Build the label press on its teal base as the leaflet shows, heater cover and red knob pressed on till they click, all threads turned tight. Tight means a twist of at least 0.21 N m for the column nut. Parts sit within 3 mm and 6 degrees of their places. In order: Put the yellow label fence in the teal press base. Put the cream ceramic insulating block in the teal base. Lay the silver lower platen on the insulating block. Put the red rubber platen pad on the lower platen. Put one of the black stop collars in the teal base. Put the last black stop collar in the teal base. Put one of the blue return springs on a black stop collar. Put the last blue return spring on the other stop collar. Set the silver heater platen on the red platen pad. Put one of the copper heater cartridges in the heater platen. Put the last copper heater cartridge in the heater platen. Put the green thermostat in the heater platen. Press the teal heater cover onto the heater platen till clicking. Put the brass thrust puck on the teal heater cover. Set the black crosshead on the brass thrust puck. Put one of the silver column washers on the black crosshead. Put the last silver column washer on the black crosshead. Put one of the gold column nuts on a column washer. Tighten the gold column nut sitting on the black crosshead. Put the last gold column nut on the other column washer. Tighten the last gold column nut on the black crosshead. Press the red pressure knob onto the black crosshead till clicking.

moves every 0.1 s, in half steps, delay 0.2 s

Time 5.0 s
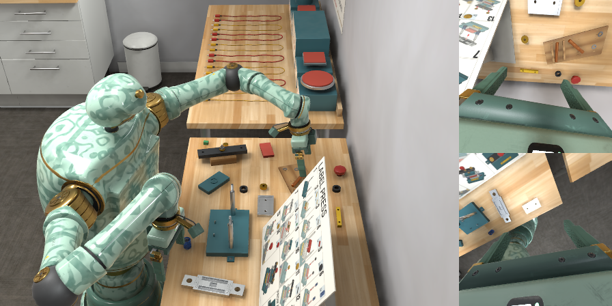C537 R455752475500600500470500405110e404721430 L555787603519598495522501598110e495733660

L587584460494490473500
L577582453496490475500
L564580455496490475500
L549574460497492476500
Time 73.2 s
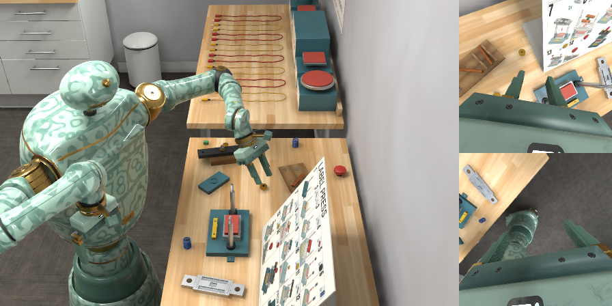C537 R411752488500600500445500416110e350721458 L521794599541586469440499420044e483749685

L550530618500432500500
L545528618500434500500
L542526618499434501500
L539524621499434501500
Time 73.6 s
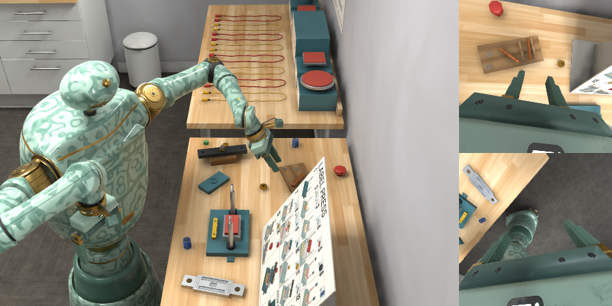C537 R411752488500600500445500416110e350721458 L533800624550586492487498401044e476744693

L536522621501434501500
L535520623501432501500
L535516623500434500500
L534512624500434500500
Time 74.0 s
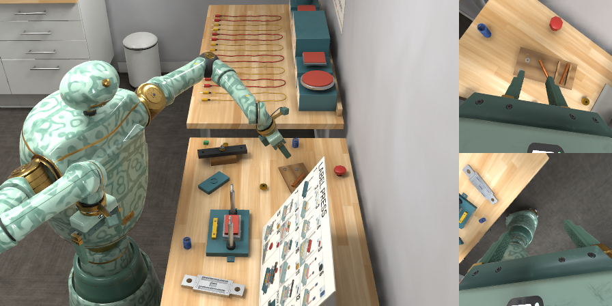C537 R411752488500600500445500416110e350721458 L542806651547586517537498407044e472741697

L534512621501432501500
L533514619501434501500
L533520613500436500500
L529532596500440500500
